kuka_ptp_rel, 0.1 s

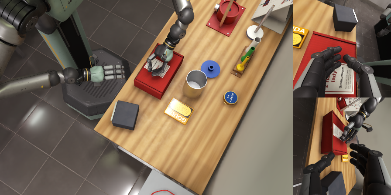R joints -17 62 -52 129 18 -6 43, 354 -98 925, 66 67 -35, 46 2 89, 40, tips 0 -29 145, 23 28 146, 0 28 147, -23 28 147. L joints 45 37 -66 88 -59 8 136, 471 19 875, -12 -73 -68, -96 -8 26, 4, tips 0 12 145, 23 -11 146, 0 -10 147, -23 -8 146. Torso joints 826. Base. Camera 744 -494 2142, -17 28 -95, 85 53 1

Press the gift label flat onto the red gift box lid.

R: GRIP(39.5)
L: PTP_REL {A1 0.92, A2 -0.49, A3 0.16, A4 -0.92, A5 -0.72, A6 0.46, A7 0.07}
L: GRIP(5.1)
